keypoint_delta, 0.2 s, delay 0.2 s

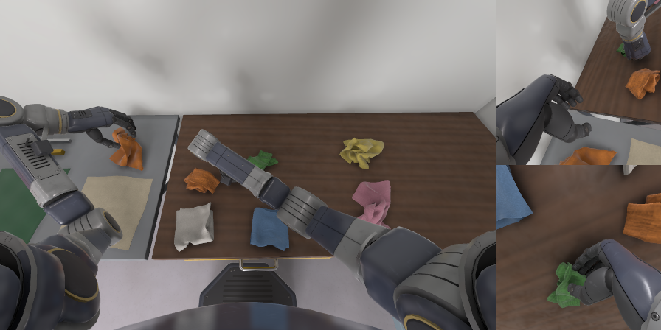R 5 632 377, 80 48 37, -43 88 -21, 23, tips 15 28 124, 21 67 126, 4 66 126, -13 64 121, -28 66 110. L -370 469 392, 19 97 15, -75 25 -61, 40, tips 15 -19 125, 21 -74 126, 4 -75 125, -12 -75 122, -28 -77 109. Base. Head 0 57. Camera 1471, 0 84 54, 100 0 0

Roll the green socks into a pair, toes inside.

R500495500497509498499500500t500500500i500499500m499499500r500502500l500502500 L500500500503499503496501497t500500500i500500500m500500500r500499500l500499500
